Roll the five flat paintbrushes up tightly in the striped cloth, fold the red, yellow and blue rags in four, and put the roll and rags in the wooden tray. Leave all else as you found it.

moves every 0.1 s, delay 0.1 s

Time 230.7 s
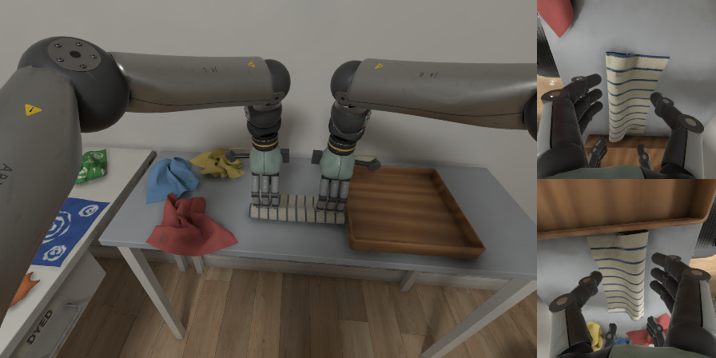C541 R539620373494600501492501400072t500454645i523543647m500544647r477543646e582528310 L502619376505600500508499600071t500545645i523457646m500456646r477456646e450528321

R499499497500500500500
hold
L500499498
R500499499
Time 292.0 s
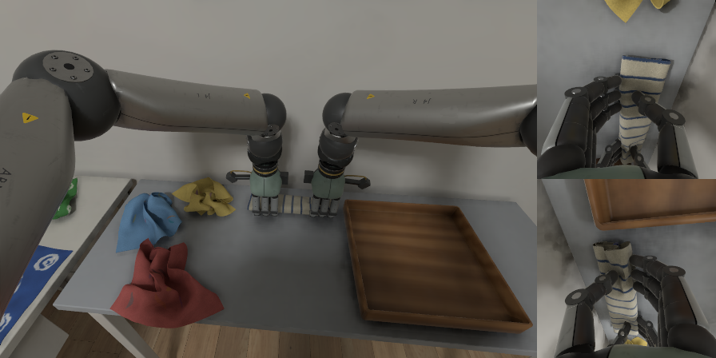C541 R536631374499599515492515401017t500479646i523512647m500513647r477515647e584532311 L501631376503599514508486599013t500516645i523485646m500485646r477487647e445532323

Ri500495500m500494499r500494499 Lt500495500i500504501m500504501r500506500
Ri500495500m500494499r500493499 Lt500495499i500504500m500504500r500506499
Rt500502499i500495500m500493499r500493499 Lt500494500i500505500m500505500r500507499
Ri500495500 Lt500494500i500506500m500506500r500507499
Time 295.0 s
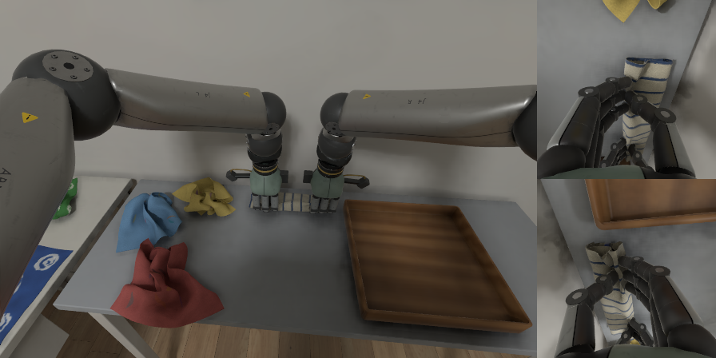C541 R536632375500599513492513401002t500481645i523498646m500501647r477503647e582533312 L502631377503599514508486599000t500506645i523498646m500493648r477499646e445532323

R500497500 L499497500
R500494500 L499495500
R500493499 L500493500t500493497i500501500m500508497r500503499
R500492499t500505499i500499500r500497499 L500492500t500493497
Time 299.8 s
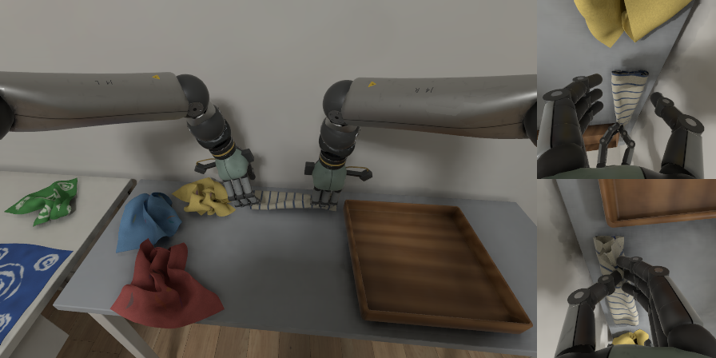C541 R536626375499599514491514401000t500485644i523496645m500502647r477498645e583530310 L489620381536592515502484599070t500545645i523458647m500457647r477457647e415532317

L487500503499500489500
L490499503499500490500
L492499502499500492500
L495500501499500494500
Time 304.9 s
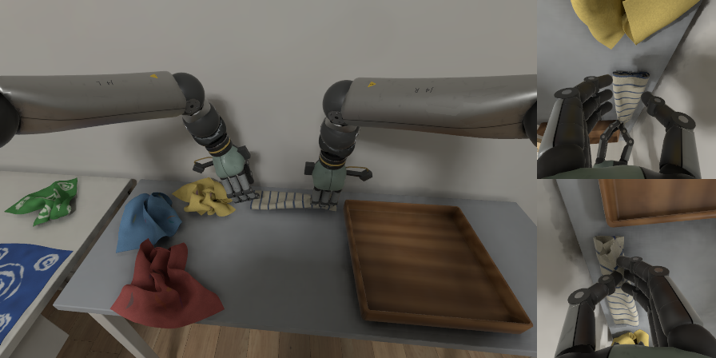C541 R537626375499599514491514401000t500486644i523496645m500502648r477498645e583530310 L489621381536593507504491600038t500529645i523472647m500473647r477473647e415534317

L514500495497501514500t500496499i500504499m500503499r500502499
L515501495497501513500t500498500i500502500m500502500r500501500
L515503495496501513500t500499500i500501500m500501500
L515506495495501513500
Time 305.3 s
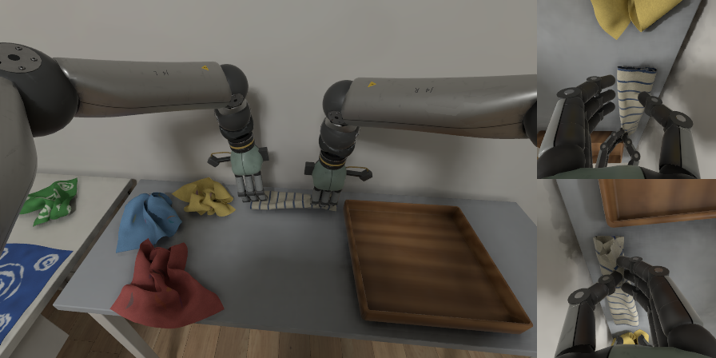C541 R536626375499599514491514401000t500486644i523496645m500502648r477498645e583530310 L495621380518598501507497600032t500526645i523476647m500476647r477476647e434530321

L514508496495501512500
L513510496495501510500
L508512496497500506500
L503513497
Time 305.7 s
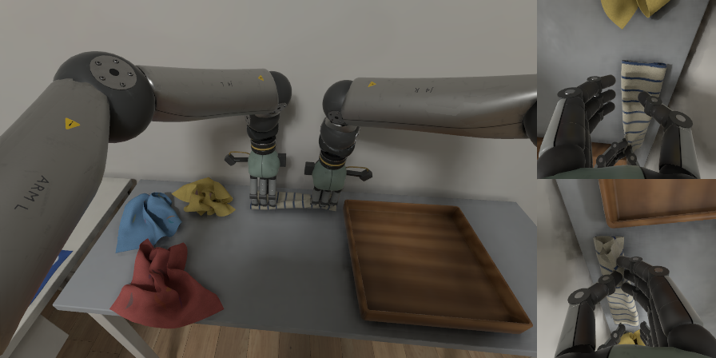C541 R536626375499599514491514401000t500486644i523496645m500502648r477498645e583530310 L501626378502600493508507599032t500526645i523476647m500476647r477476647e456532322

L499511498
L498506499
hold
L500500498
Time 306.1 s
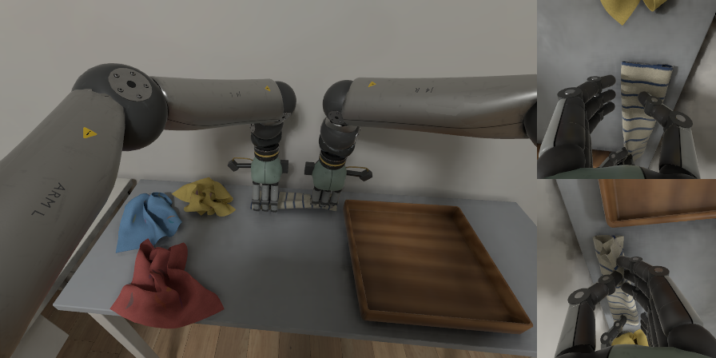C541 R536626375499599514491514401000t500486644i523496645m500502648r477498645e583530310 L501630378501600493508507599032t500526645i523476647m500476647r477476647e459535322

L500500498
hold
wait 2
L499499498
L498499498
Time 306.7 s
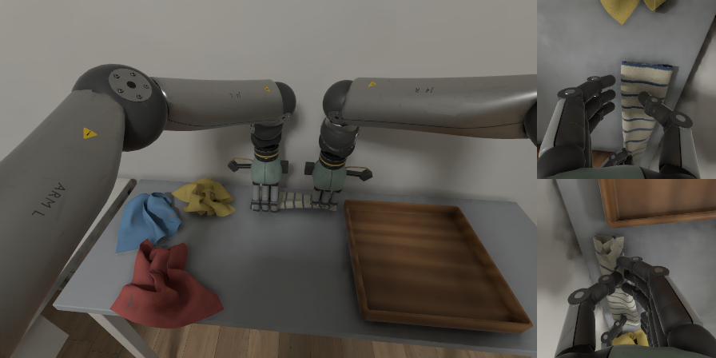C541 R536626375499599514491514401000t500486644i523496645m500502648r477498645e583530310 L501630378501600493508507599032t500526645i523476647m500476647r477476647e459535322

hold
hold
hold
hold
L499501498
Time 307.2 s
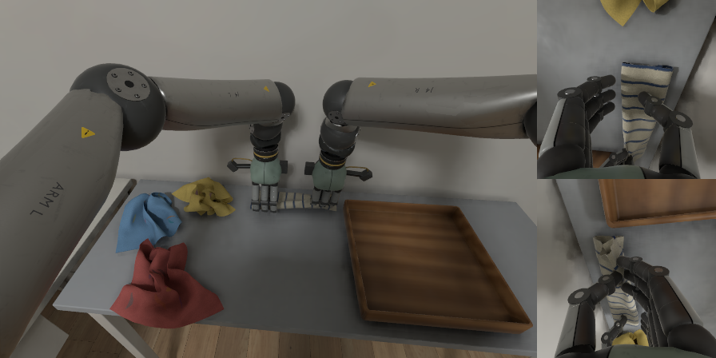C541 R536626375499599514491514401000t500486644i523496645m500502648r477498645e583530310 L501630378501600493508507599032t500526645i523476647m500476647r477476647e458535322

L499502498
L499502499
L500501499
L500501498
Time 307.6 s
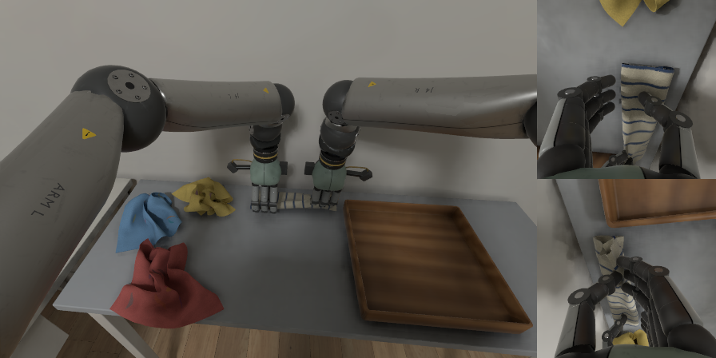C541 R536626375499599514491514401000t500486644i523496645m500502648r477498645e583530310 L501631378501600493508507599032t500526645i523476647m500476647r477476647e458536322

L500501498
hold
hold
Lt500499500
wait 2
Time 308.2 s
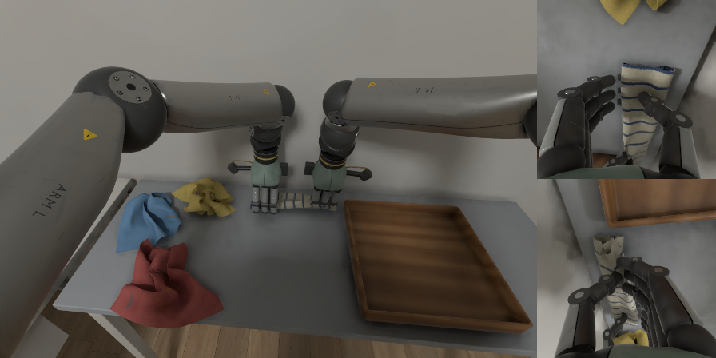C541 R536626375499599514491514401000t500486644i523496645m500502648r477498645e583530310 L501632378501600493508507599031t500526645i523476647m500476647r477476647e459536322

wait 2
Lt500498500i500502500m500503500r500503500
Lt500495500i500505500m500506500r500506500
Lt500495500i500505500
Lt500495500i500505500m500506500r500506500
Lt500495500i500505500m500506500r500506500
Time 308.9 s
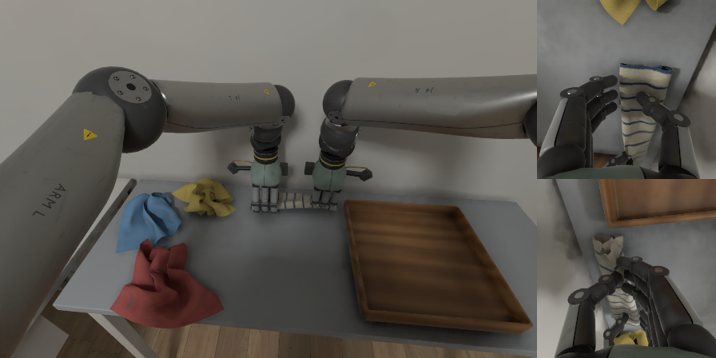C541 R536626375499599514491514401000t500486644i523496645m500502648r477498645e583530310 L501632378501600493508507599024t500522645i523480647m500481647r477480647e459536322

Lt500495500i500505500m500506500r500506500
Lt500495500i500505500m500506500r500506500
Lt500495500i500505500m500506500r500506500
L499501498t500495500i500505500m500506500r500506500
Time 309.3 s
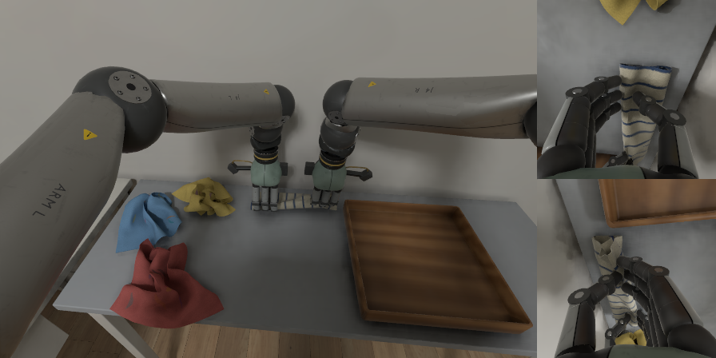C541 R536626375499599514491514401000t500486644i523496645m500502648r477498645e583530310 L501632378501600493508507599012t500517645i523485647m500487647r477487647e459536322

L499502498t500495500i500505500m500506500r500506500
L499502499t500495500i500505500m500507499r500506499
Lt500495500i500506500m500507499r500507499
Lt500499500i500506500m500508499r500507499
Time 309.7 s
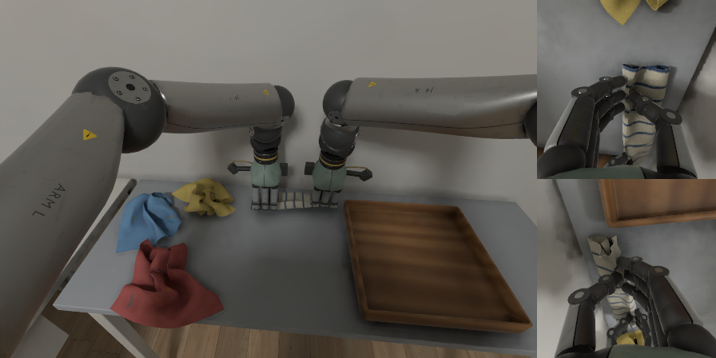C541 R536626375499599514491514401000t500486644i523496645m500502648r477498645e583530310 L501632378501600493508507599003t500513645i523491647m500492648r477492647e458536323

Li500506499m500503498r500507499
Lt500497499i500501499m500505498r500504499
L499502498t500493498i500502499m500505498
Lt500491497i500503499m500506498r500503498
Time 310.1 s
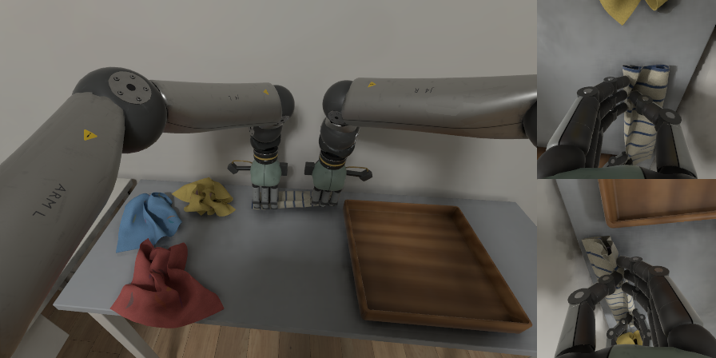C541 R536626376499599514491514401000t500486644i523496645m500502648r477498645e583530311 L501632378502600493508507599001t500513646i523495647m500494648r477496647e458536323

Li500503499
L499501498
hold
hold
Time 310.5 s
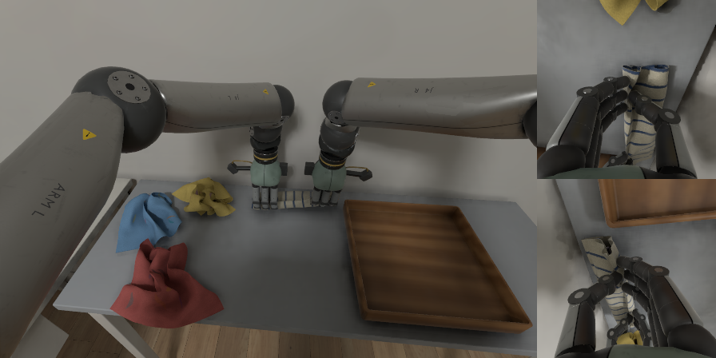C541 R536626376499599514491514401000t500486644i523496645m500502648r477498645e583530310 L501632378501600493508507599000t500512646i523495647m500494648r477496647e458536323

hold
L499502498
hold
hold
hold
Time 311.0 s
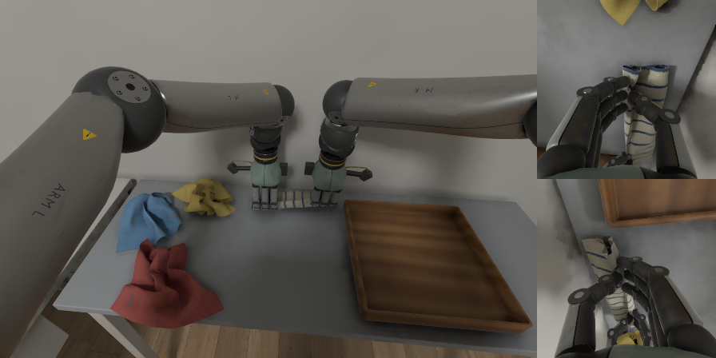C541 R536626376499599514491514401000t500486644i523496645m500502648r477498645e583530310 L501632378501600493508507599000t500512646i523495647m500494648r477496647e458536323

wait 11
R499500498 L499500498501500500500
R499501496499500500500 L499499496502500500500
R499502494498499500500 L499498494504500500500
R499502492497499500500 L499495491505500500500
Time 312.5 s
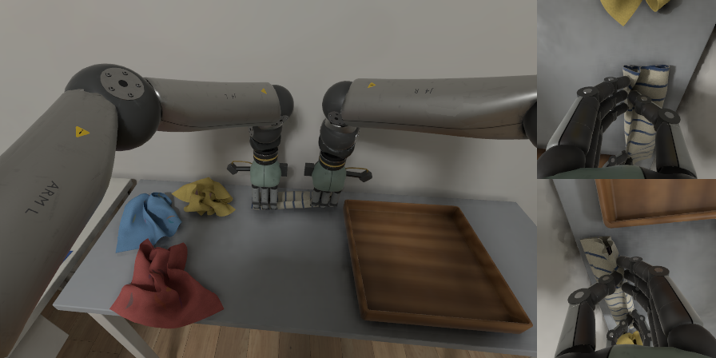C541 R536627375499599513491513401000t500486644i523496645m500502648r477498645e583530310 L501631377501600496508504600000t500512646i523496646m500494648r477497647e457535322

R499502489497500500500 L499495489
R498503488497500500500 L499496487501500499500t500493497m500507497r500502499
R499503487497500500500 L498498486t500492496i500501499
R498502487497500500500e498499500 L497499487t500491496i500502499m500508497r500502499
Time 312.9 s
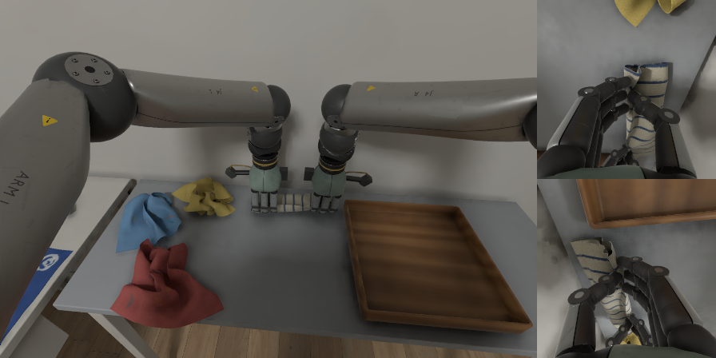C541 R536628370499600508492508401000t500486644i523496645m500502648r477498645e583530310 L501630373502600500508500600000t500511645i523498646m500494648r477499645e450532322

R498501487497500500500 L498500487t500490496
R498500487497500500500 L498499487
R499500487497500500500 L498498487r500501500
R499501487497500500500 L498499487m500509496
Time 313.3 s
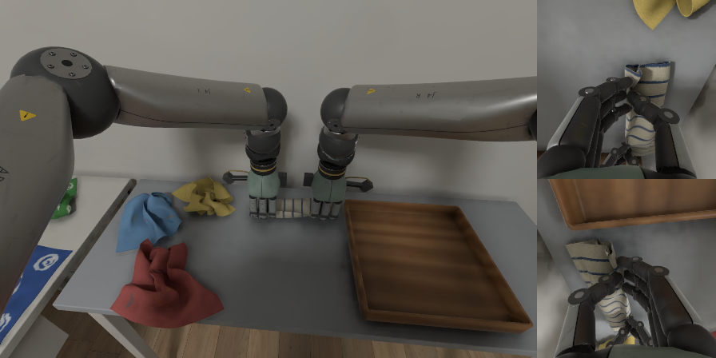C541 R535629365499600504492504400000t500486644i523496645m500502648r477498645e584529310 L500630368502600500508500600000t500510645i523499645m500493648r477501645e445531322

R498501488 L498499488
R499501490498500501500 L498499489
R500500493 L499499492
R500500495499500500500 L500499495
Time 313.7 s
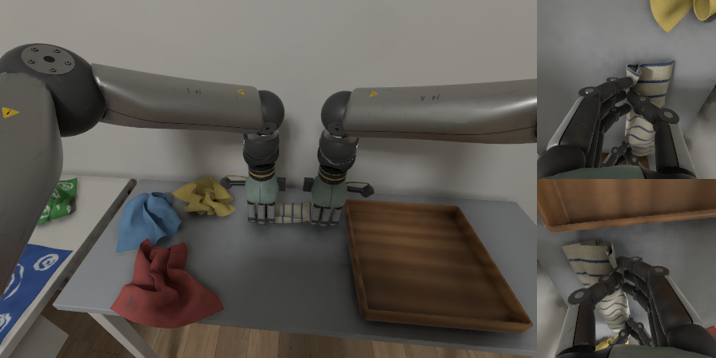C541 R535629361498600501492500400000t500486644i523496645m500502648r477498645e586530310 L499629363502600500508500600000t500510645i523500645m500493648r477501645e442530322

hold
hold
hold
R500498498 L499499498
R499498497 L499498496
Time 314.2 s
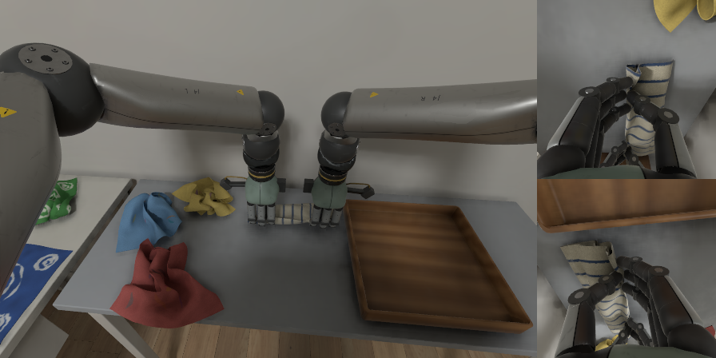C541 R535629360499600500492500400000t500486644i523496645m500502648r477498645e586530309 L499629363502600500508500600000t500510645i523500645m500493648r477501645e441530322

R499496494 L499496494
R499495492 L499494493
R499493491 L499493491
R499493490 L498492489
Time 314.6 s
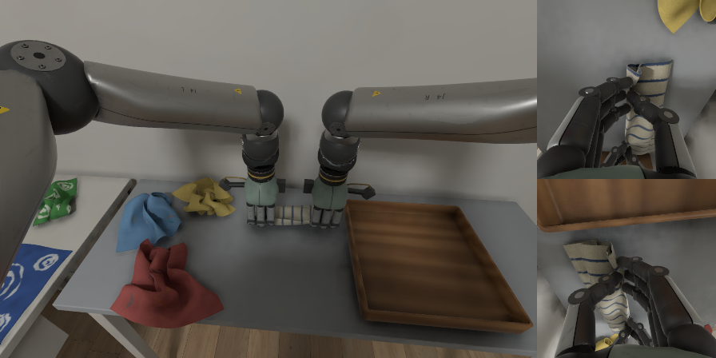C541 R535628358499600500492500400000t500486644i523496645m500502648r477498645e587529309 L499628361502600500508500600000t500510645i523500645m500493648r477501645e440529321

R498492489 L498492489
R498492490 L499492490
R499493490 L499492490
R499493489 L498492490
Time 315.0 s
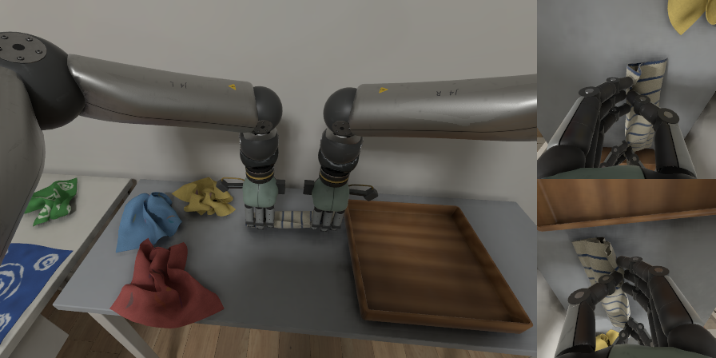C541 R534625354499600500492500400000t500486644i523496645m500502648r477498645e589527308 L499625357502600500508500600000t500510645i523500645m500493648r477501645e437527321

R498493489 L498493490
R498493490 L499492490
R499493491 L499492490
R499494492 L499494491
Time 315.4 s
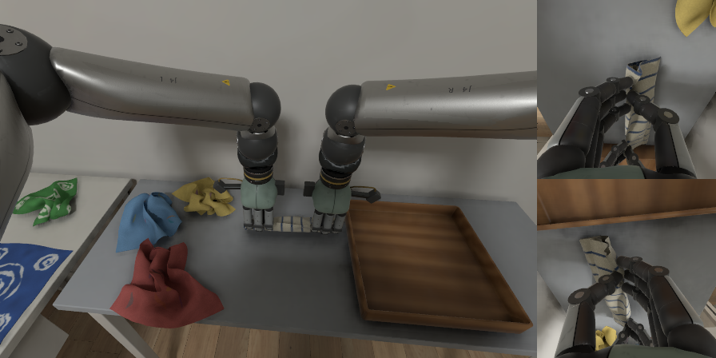C541 R534623350498600500492500400000t500486644i523496645m500502648r477498645e591525306 L498622353502600500508500600000t500510645i523500645m500493648r477501645e435525320

R499496493 L499496494
R499497495 L499497496
hold
hold
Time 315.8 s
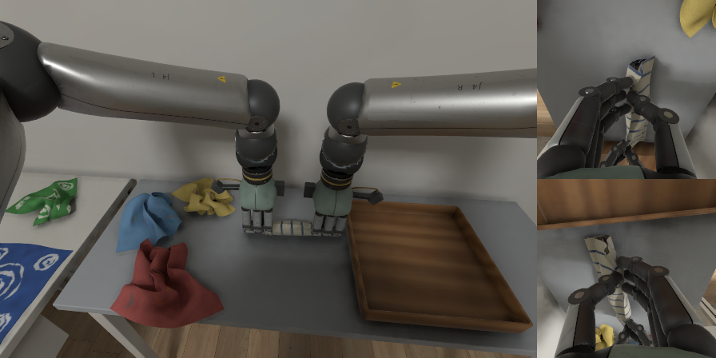C541 R533621348499600500492500400000t500486644i523496645m500502648r477498645e592524306 L498620351502600500508500600000t500510645i523500645m500493648r477501645e434524319

hold
hold
hold
L501499499
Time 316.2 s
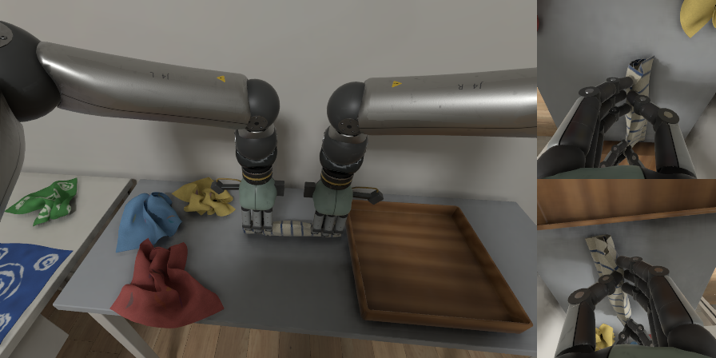C541 R533621348499600500492500400000t500486644i523496645m500502648r477498645e592524306 L498620350502600500508500600000t500510645i523500645m500493648r477501645e434524319

hold
hold
hold
hold
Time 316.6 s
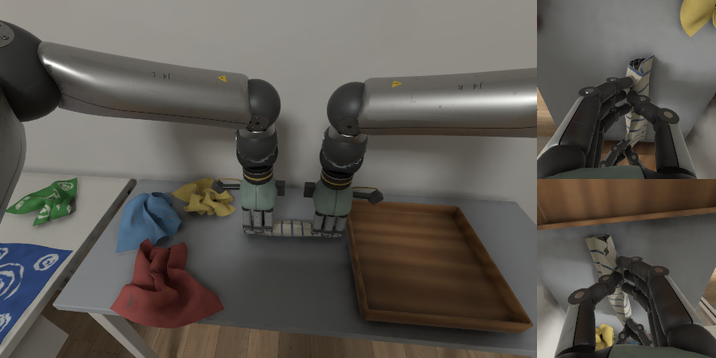C541 R533621348499600500492500400000t500486644i523496645m500502648r477498645e592524306 L498620350502600500508500600000t500510645i523500645m500493648r477501645e434524319

R500498498 L499498498
R499495496 L499496498
R499493495 L500494497
R500493494 L500494497
R500492493 L499493497
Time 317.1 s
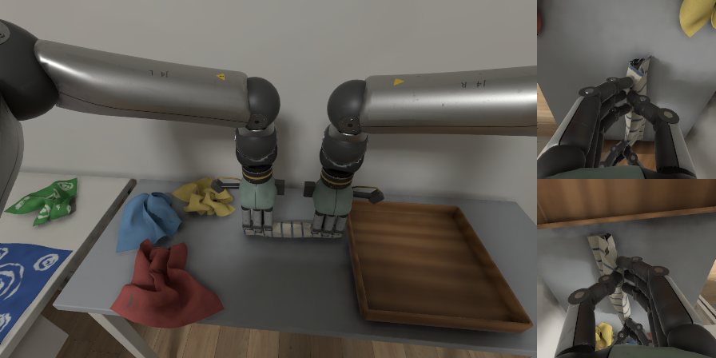C541 R533620347498600500492500400000t500486644i523496645m500502648r477498645e592524305 L498619350502600500508500600000t500510645i523500645m500493648r477501645e434523319

R500491493 L499493497
R499492493 L499493496
R499492493 L499493496
R499492494e501493497 L499493497
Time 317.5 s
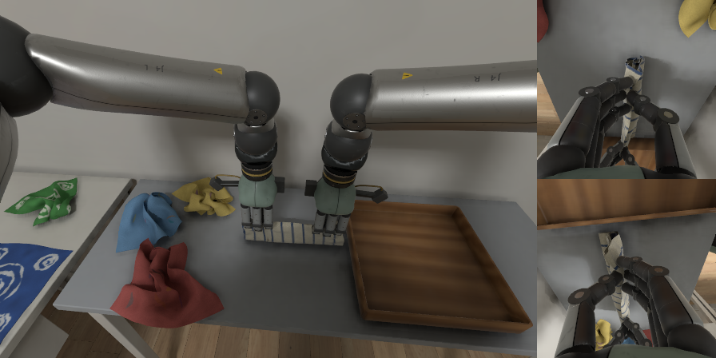C541 R533616344499600500492500400000t500486644i523496645m500502648r477498645e594522304 L498616349502600500508500600000t500510645i523500645m500493648r477501645e433522318

R499492494e500491496 L500494497
R499493495e499491496 L500494497
R500496496e498493497
R500497497e498493498 L499497499
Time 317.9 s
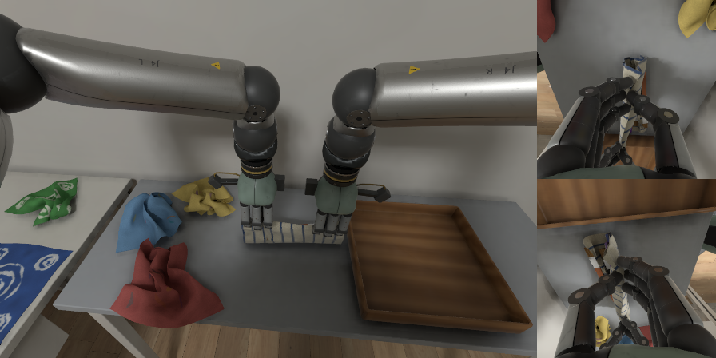C541 R533614342498600500492500400000t500486644i523496645m500502648r477498645e594518302 L498614348502600500508500600000t500510645i523500645m500493648r477501645e432520317

Re498496499
hold
L500499499
hold
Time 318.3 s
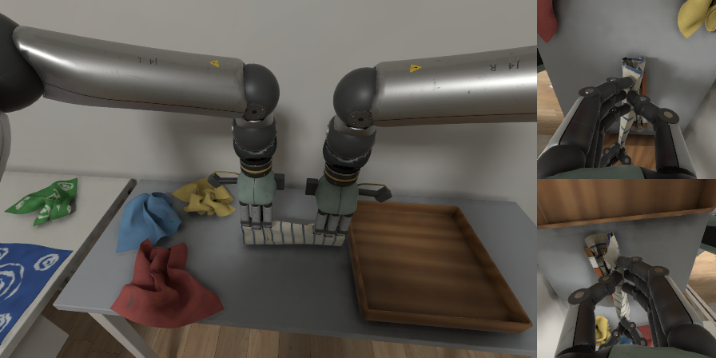C541 R533613341499600500492500400000t500486644i523496645m500502648r477498645e593516301 L497614348502600500508500600000t500510645i523500645m500493648r477501645e432520317

hold
R499500498 L500500497
R499501497 L500501496
R499503495 L499503494
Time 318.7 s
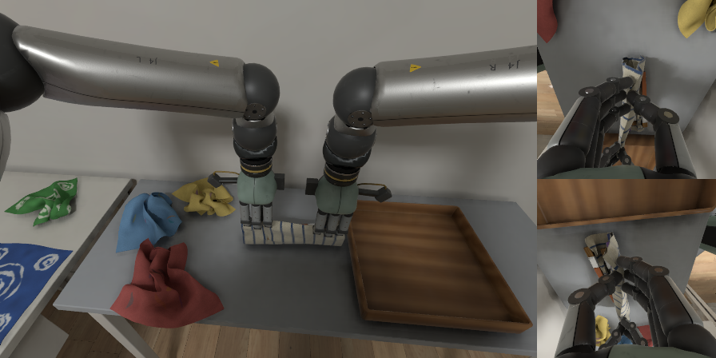C541 R533613341499600500492500400000t500486644i523496645m500502648r477498645e593516301 L498614348502600500508500600000t500510645i523500645m500493648r477501645e432520317

R500504493 L499504492
R499506492 L499506490
R499507491 L499507489
R499508490501500501500 L499507489e500502501
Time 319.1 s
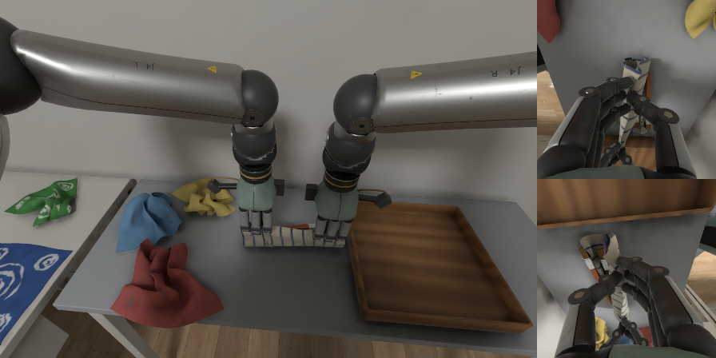C541 R533615339499600500492500400000t500486644i523496645m500502648r477498645e594517302 L497615345502600500508500600000t500510645i523500645m500493648r477501645e431521317

R499507490 L499506489e499500500
R500507491500500500500 L499506488
R499507491 L499507488
R498507491 L498507490
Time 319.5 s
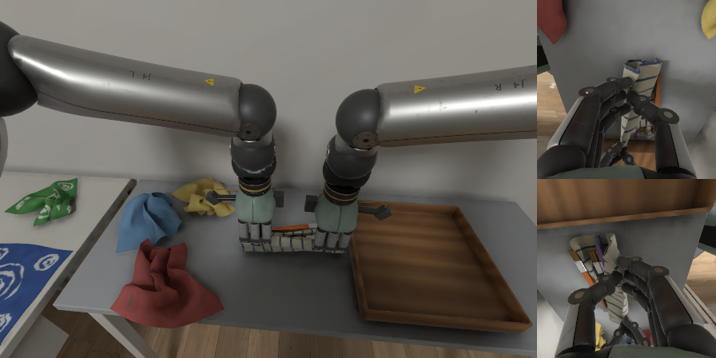C541 R532619335498600500492500400000t500486644i523496645m500502648r477498645e596519302 L497619341502600500508500600000t500510645i523500645m500493648r477501645e430522318

R499508490 L498507489
R499508490 L499506489
R499507491 L500506489501501500500
R499506492 L499506490
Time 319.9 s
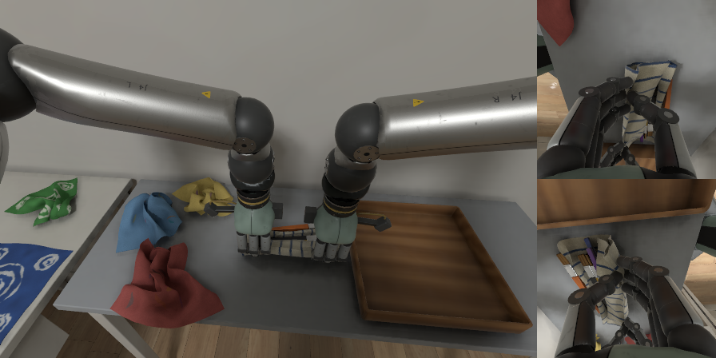C541 R532623331498600500492500400000t500486644i523496645m500502648r477498645e596521302 L497622336502600500508500600000t500510645i523500645m500493648r477501645e429524318

R499505493 L499506491
R500504494 L499504494
R500502496 L500502495
L500500497
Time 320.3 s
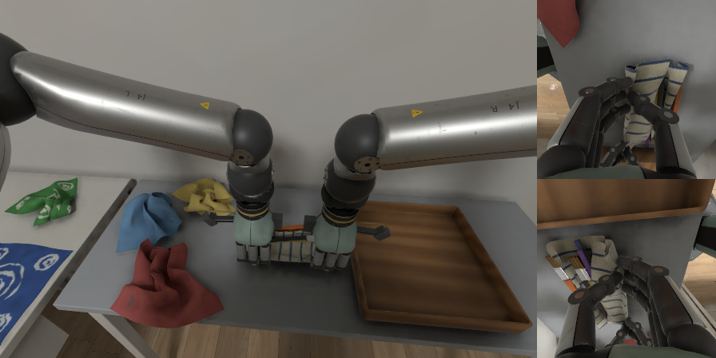C541 R532625329498600500492500400000t500486644i523496645m500502648r477498645e597523303 L496625333502600501509499600000t500510645i523500645m500493648r477501645e428525319

hold
R500500499
hold
hold
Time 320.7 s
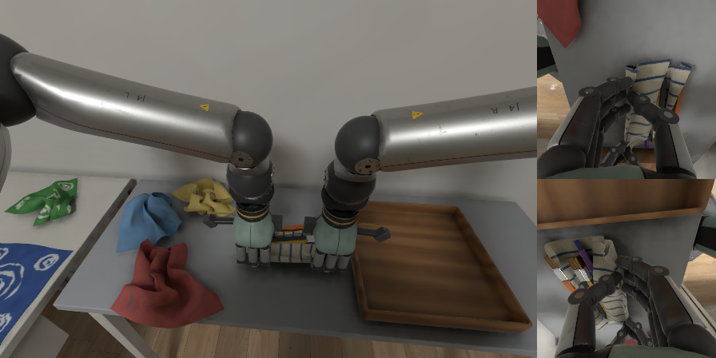C541 R532625329498600500492500400000t500486644i523496645m500502648r477498645e597523303 L496625332502600500509499600000t500509645i523500645m500493648r477501645e428525319

hold
hold
hold
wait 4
R499499497
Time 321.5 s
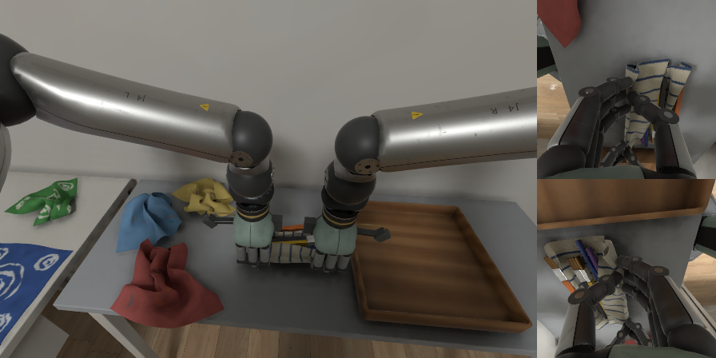C541 R532626329498600500492500400000t500486644i523496645m500502648r477498645e597523303 L496625333502600500509499600000t500510645i523500645m500493648r477501645e428525319

R499500496 L500500498
R499500493 L499500496
R499501491 L499501494
R499501489 L499501494
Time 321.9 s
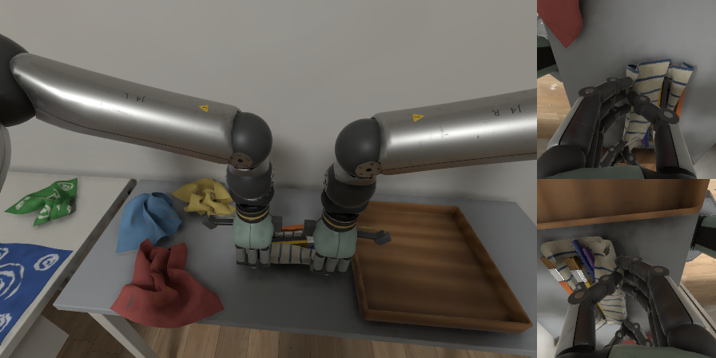C541 R531626327498600500492500400000t500486644i523496645m500502648r477498645e597523303 L496625332502600500509499600000t500510645i523500645m500493648r477501645e428525319

R499502488 L499502493499499500500
R499502487 L499502493
R498501487 L499502493
R498501488 L499501494
